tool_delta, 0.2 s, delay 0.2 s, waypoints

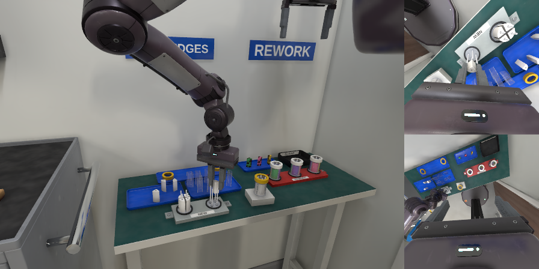R 286 -57 683, 0 100 0, 100 0 8, 110. L 49 365 572, 0 100 0, -89 0 46, 20. Base. Camera 439, 1 34 94, 100 -2 0

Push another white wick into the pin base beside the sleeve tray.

R500500500500500500500 L500500506500500500498 B500500500
